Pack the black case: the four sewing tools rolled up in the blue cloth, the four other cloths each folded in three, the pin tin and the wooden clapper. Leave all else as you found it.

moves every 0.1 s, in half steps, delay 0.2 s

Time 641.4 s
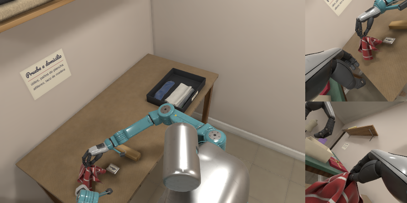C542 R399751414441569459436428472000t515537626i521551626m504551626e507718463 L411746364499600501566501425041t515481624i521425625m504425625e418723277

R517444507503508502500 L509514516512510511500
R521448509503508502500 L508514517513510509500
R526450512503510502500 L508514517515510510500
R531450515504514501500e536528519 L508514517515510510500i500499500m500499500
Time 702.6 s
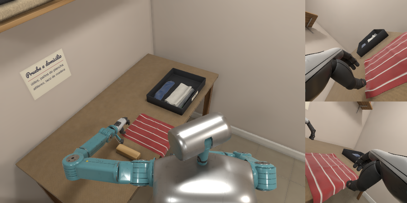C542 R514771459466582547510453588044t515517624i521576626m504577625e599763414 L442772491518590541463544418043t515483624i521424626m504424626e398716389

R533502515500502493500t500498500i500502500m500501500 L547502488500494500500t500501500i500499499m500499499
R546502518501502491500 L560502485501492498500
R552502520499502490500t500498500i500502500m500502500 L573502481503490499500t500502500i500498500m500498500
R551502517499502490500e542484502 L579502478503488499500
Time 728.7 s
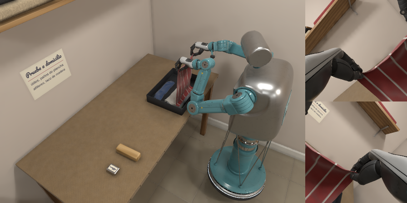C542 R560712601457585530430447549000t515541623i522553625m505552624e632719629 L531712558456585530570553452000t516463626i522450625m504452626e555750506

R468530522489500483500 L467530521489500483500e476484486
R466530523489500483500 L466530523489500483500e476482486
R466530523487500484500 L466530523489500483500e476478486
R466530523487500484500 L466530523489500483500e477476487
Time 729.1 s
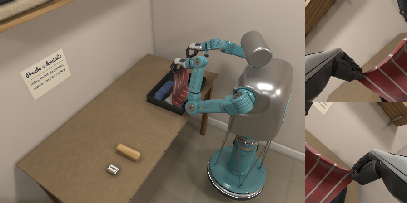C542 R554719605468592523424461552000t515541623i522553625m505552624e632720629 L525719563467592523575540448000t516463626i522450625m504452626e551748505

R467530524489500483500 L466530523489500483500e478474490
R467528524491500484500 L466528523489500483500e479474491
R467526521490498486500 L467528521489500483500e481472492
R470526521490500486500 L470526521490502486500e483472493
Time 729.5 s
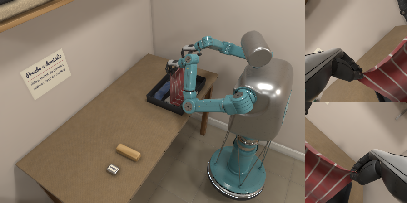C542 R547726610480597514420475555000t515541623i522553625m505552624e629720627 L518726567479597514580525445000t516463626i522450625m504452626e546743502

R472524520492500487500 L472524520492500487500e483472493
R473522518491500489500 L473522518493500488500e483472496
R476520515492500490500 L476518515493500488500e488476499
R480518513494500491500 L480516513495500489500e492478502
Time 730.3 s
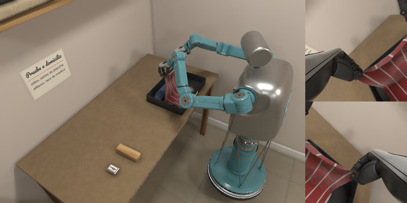C542 R537735616497600502418496557000t515541623i522553625m505552624e623719622 L508735574496600502582504443000t516463626i522450625m504452625e541732502

R498500499500500500500
hold
hold
hold
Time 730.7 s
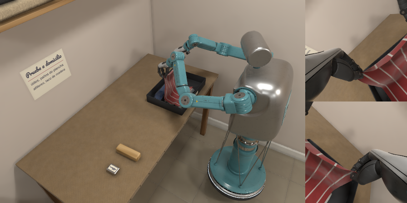C542 R537735617497600502418497557000t515541623i522553625m505552624e622719622 L508735574497600502582504443000t516463626i522450625m504452625e540731501

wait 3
R508504498 L507502497
R517506497499500497500 L515506496499500497500e496500492
R522508496 L521510494498500496500e493498488
R523510494498500496500 L522510493e495500489
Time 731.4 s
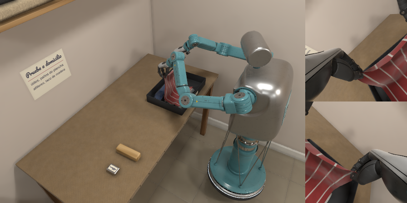C542 R537736616497600502418497557000t515541623i522553625m505552624e622719622 L508735574497600502582504443000t516463626i522450625m504452625e540731501

R524514492 L523512491498500496500e496504488
R523514491498500496500 L524514489e494504487
R521516490498500496500 L520516487498500496500e494502484
R520518487496500495500 L520518487498500496500e496506485
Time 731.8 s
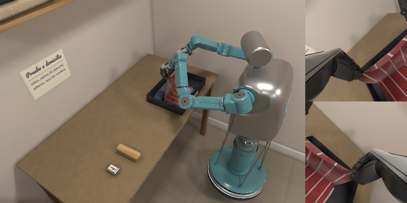C542 R542738615499600501418499557000t515541623i522553625m505552624e625721624 L513738573499600501582501443000t516463626i522450625m504452625e539731499

R522520486496500495500 L520520487496500495500
R523522484496500495500 L522524486496500495500
R523526484496500495500 L523526484496500495500
R523530484496500495500 L523528484496500495500
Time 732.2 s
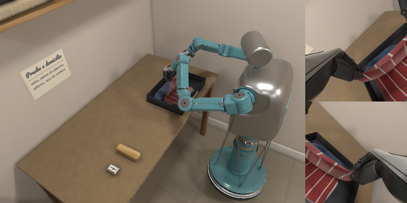C542 R547742612502600499418502557000t515541623i522553625m505552624e627724625 L517741570501600499582498443000t516463626i522451625m504452625e538733496

R522530486496500495500 L523530484496500495500
R522530486496500495500 L522530486496500495500
R522530486496500495500 L522530486496500495500
R522530486499500494500 L522530486496500495500
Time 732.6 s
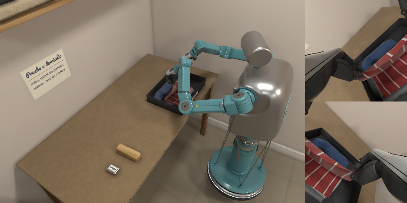C542 R552748609505600496418507556000t515541623i522553625m505552624e630728625 L522747566505600496582494443000t516463626i522451625m504452625e539738493

R522528486499500494500 L520530484496500495500e499512480
R519526486496500495500 L519528486498500496500e492500476
R517524489 L517522489498500496500e492498480
R514522490498500496500 L516520491498500496500e496500485
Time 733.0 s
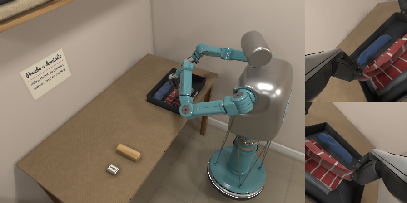C542 R557754606509599494418510556000t515541623i522553625m505552624e632732625 L527754563508599494582490444000t516463626i522451625m504452625e540742490

R513518492 L512516493498500496500e496500488
R509512494 L509512494e495498489
R505508496498500499500 L505506496e497498493
R501502498 Le499498497
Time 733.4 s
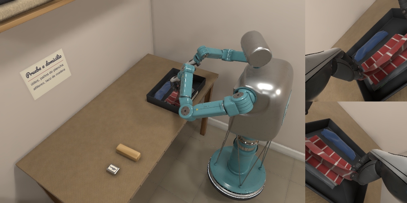C542 R560758603511599493418513556000t515541623i522553625m505552624e634735626 L530758561510599492582487444000t516463626i522451625m504452625e538741486

hold
hold
L500502500
hold
hold
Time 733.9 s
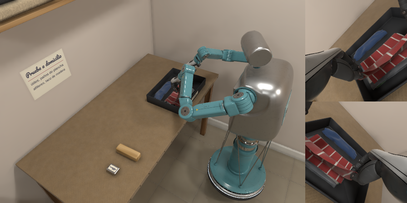C542 R560759603512599492418514556000t515541623i522553625m505552624e635735626 L531759560511599492582487444000t516463626i522451625m504452625e538741485

L499502497
hold
hold
hold
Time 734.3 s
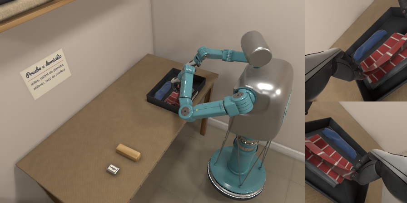C542 R560759603512599492418514556000t515541623i522553625m505552624e635735626 L531760560511599492582487444000t516463626i522451625m504452625e538741485

R508508496 L511508495e496496492
R518518491 L519520489e493496481
R523524487 L527528484e498506477
R524526485 L528530483
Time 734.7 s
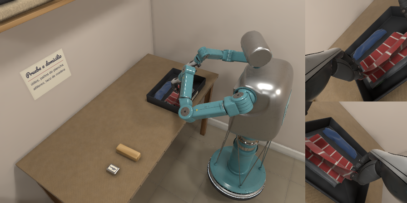C542 R561760602512599492418514556000t515541623i522553625m505552624e635736626 L532761559511599492582487444000t516463626i522451625m504452625e538741484

R520526487 L526530486
R516524491 L517526489499500497500
R503518499499500497500 L504520498498500496500
R491514506498500496500 L491514506496500495500
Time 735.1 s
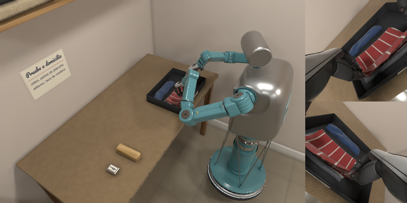C542 R566766599511599492418514556000t515541623i522553625m505552624e639739626 L538767556511599492582487444000t516463626i522451625m504452625e538744480

R480510513496500492500 L480510516494500494500
R473510518494500491500 L472506520496500492500
R471510519494500491500 L470508521495500489500
R471510519494500491500 L471508519494500491500
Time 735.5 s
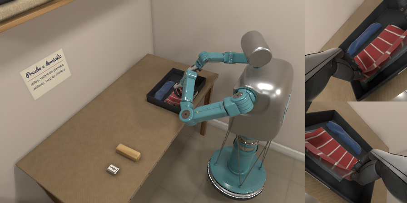C542 R564768601515598490419519556000t515541623i522553625m505552624e638740625 L535770558515598489581482444000t516463626i522451625m504452625e539744481

R473512518494500491500 L472510517494500491500
R476516518494500491500 L475514517496500492500
R475518517496500492500 L475518517496500492500
R475520517494500491500 L473518518494500491500
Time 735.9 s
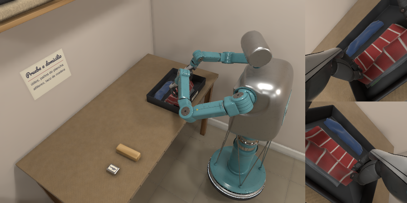C542 R558771605522596485421527555000t515541623i522553625m505552624e634739623 L529772562522596485579473445000t516463626i522451625m504452625e539742485

R475522517493500493500 L475520517494500491500
R475524517493500493500 L476522518494500491500
R476524518494500491500 L475522517494500491500
R477522516496500492500 L475522517494500491500
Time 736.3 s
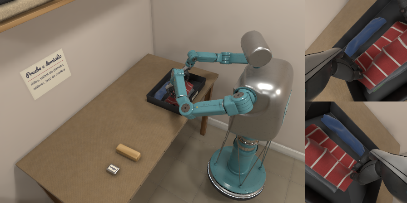C542 R553775608528594480423535553000t515541623i522553625m505552624e629737620 L524776565528594480577466447000t516463626i522451625m504452625e540741491

R477522516496500492500 L477522516496500492500
R478522514496500492500 L480520516494500494500
R481520511496500492500 L481518514496500495500
R483516511496500495500 L483516511496500495500
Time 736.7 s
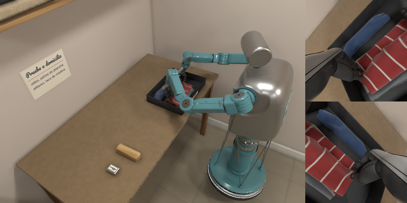C542 R548780612535591476425542551000t515541623i522553625m505552624e623736616 L520780569535591476575458448000t516463626i522451625m504452625e541738497

R487514508498500496500 L486514507498500496500
R490510508499500497500 L491510506498500496500
L493504503
R499502502500500500500
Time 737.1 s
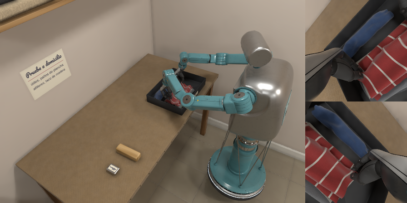C542 R546784614539588473427547550000t515541623i522553625m505552624e618733612 L516784571538589473573454450000t516463626i522451625m504452625e543735503

L500502500
hold
hold
hold
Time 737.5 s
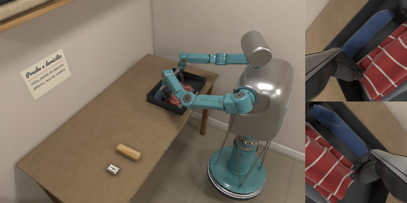C542 R545784614539588473427547550000t515541623i522553625m505552624e617733611 L516784571539588473573453450000t516463626i522451625m504452625e544734504

hold
R496500502 L496500502
R493502503 L493502503
R492502504 L494502506
R495502504 L495502504
Rt501505498i499495498m499500500 L498500503t501485495i499505498m500502498
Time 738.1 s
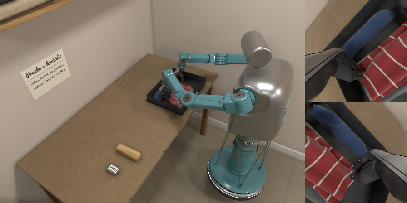C542 R544784614539588473427547550000t515541623i522553625m505552624e616732610 L515784571539588473573453450000t516463626i522451625m504452625e544734505

R500498500t500499500i499501499m499504501 L499498502t500490497i499502499m500499499
R500496500t500492501i499507500m500508501 L500496500t500500498i500493500m500491500
R500496500t500494502i500506501m500506502 L501496498t500495498i500496500m500496500
R500496500t500490501i500510501m500508501 L501496498t500501499i500492499m500492501
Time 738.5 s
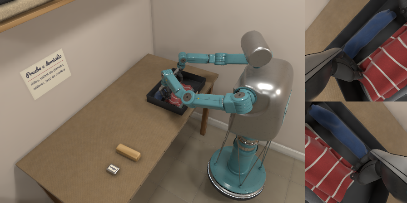C542 R544784615539588473427547550000t515541623i521554625m504553624e615732610 L515784572539588473573453450000t515463626i521451625m504451625e544733506

Rt500496500i500504500m500503500 Lt500501499i500494499m500497500
R500498500t500495500i500505500m500505500 L500498500t500507500i500491500m500493500
Lt500509500i500492500m500492500
Ri500502500 Li500494501
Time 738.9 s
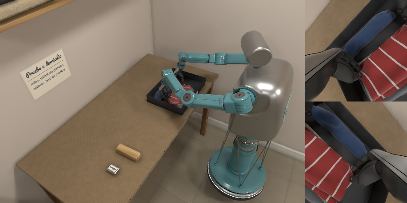C542 R544783615539588473427547550016t515531624i521563625m504562625e615732610 L515784572539588473573453450004t515462624i521443625m504443625e544733506

Lt500505500
hold
Rt500498500i500501500m500501500 Lt500502500i500499500m500498500
hold
